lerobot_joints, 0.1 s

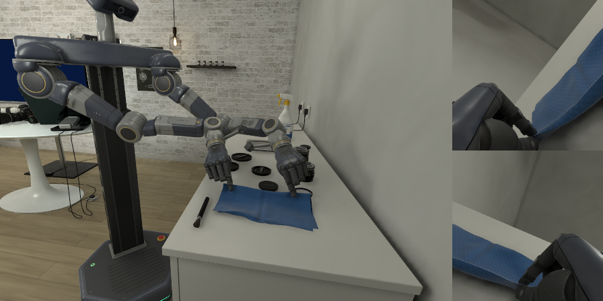R joints -63 63 27 28 -85 -76 107, 572 200 37, 49 2 -87, 68 -64 37, 0, tips 15 40 125, 16 53 126, 6 45 63, -10 43 56, -22 42 51. L joints 46 56 -52 56 80 -46 -67, 704 329 39, 49 1 -87, -67 64 -37, 0, tips 12 -39 125, 17 -52 126, 6 -45 63, -10 -43 56, -22 -42 51. Torso joints 548. Camera 1041 -164 346, -77 56 -31, 58 81 3
{"right_j1.pos": -63.4, "right_j2.pos": 62.6, "right_j3.pos": 26.9, "right_j4.pos": 28.0, "right_j5.pos": -85.1, "right_j6.pos": -76.3, "right_j7.pos": 107.3, "right_grip.pos": 0, "right_thumb_x.pos": 14.9, "right_thumb_y.pos": 40.0, "right_thumb_z.pos": 125.0, "right_index_x.pos": 16.2, "right_index_y.pos": 53.5, "right_index_z.pos": 125.9, "right_middle_x.pos": 6.4, "right_middle_y.pos": 45.2, "right_middle_z.pos": 62.9, "right_ring_x.pos": -10.4, "right_ring_y.pos": 42.8, "right_ring_z.pos": 55.7, "right_little_x.pos": -21.9, "right_little_y.pos": 41.6, "right_little_z.pos": 51.1, "left_j1.pos": 45.9, "left_j2.pos": 55.7, "left_j3.pos": -51.5, "left_j4.pos": 55.5, "left_j5.pos": 80.1, "left_j6.pos": -45.5, "left_j7.pos": -67.2, "left_grip.pos": 0, "left_thumb_x.pos": 12.3, "left_thumb_y.pos": -38.5, "left_thumb_z.pos": 125.3, "left_index_x.pos": 16.5, "left_index_y.pos": -51.9, "left_index_z.pos": 125.6, "left_middle_x.pos": 6.3, "left_middle_y.pos": -45.1, "left_middle_z.pos": 62.6, "left_ring_x.pos": -10.1, "left_ring_y.pos": -43.1, "left_ring_z.pos": 55.9, "left_little_x.pos": -21.8, "left_little_y.pos": -41.6, "left_little_z.pos": 50.9, "t1.pos": 547.7}

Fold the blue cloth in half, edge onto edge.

{"right_j1.pos": -62.8, "right_j2.pos": 64.8, "right_j3.pos": 28.5, "right_j4.pos": 32.9, "right_j5.pos": -82.6, "right_j6.pos": -78.2, "right_j7.pos": 100.3, "right_grip.pos": 0, "right_thumb_x.pos": 15.6, "right_thumb_y.pos": 53.0, "right_thumb_z.pos": 120.5, "right_index_x.pos": 18.1, "right_index_y.pos": 40.1, "right_index_z.pos": 120.9, "right_middle_x.pos": 6.4, "right_middle_y.pos": 45.2, "right_middle_z.pos": 62.9, "right_ring_x.pos": -10.6, "right_ring_y.pos": 43.0, "right_ring_z.pos": 55.4, "right_little_x.pos": -21.1, "right_little_y.pos": 40.8, "right_little_z.pos": 51.8, "left_j1.pos": 43.6, "left_j2.pos": 61.3, "left_j3.pos": -52.6, "left_j4.pos": 56.6, "left_j5.pos": 75.6, "left_j6.pos": -48.3, "left_j7.pos": -59.0, "left_grip.pos": 0, "left_thumb_x.pos": 16.3, "left_thumb_y.pos": -53.9, "left_thumb_z.pos": 120.4, "left_index_x.pos": 18.5, "left_index_y.pos": -40.0, "left_index_z.pos": 121.2, "left_middle_x.pos": 6.3, "left_middle_y.pos": -45.1, "left_middle_z.pos": 62.5, "left_ring_x.pos": -10.2, "left_ring_y.pos": -43.3, "left_ring_z.pos": 55.7, "left_little_x.pos": -21.4, "left_little_y.pos": -41.6, "left_little_z.pos": 50.9, "t1.pos": 547.8}
